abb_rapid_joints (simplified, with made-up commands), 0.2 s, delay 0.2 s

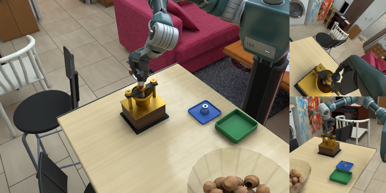R joints 120 29 -117 90 91 -107 135, 567 -182 213, 0 -1 -100, 10 -100 0, 13, tips 15 27 124, 15 66 126, 6 43 75, -10 40 66, -21 39 60. Torso joints 679. Camera 1013 424 796, -45 -59 -67, -76 65 -7
MoveAbsJ [120.4,29.1,-117.2,89.6,90.7,-107.2,134.5], v10, fine, tool0;
g_MoveTo 12.5;
Set_thumb [15.3,27.1,124.3];
Set_index [15.1,66.1,126.1];
Set_middle [6.3,43.1,74.6];
Set_ring [-9.9,40.2,66.5];
Set_little [-21.1,38.9,59.7];
Set_torso [679.1];

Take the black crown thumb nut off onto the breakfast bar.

MoveAbsJ [120.8,30.8,-116.6,92.6,88.2,-105.6,130.3], v60, fine, tool0;
g_MoveTo 0.0;
Set_thumb [16.2,38.6,121.4];
Set_index [17.2,52.7,121.9];
Set_middle [6.3,43.2,71.6];
Set_ring [-9.9,40.2,63.5];
Set_little [-20.8,38.9,56.8];
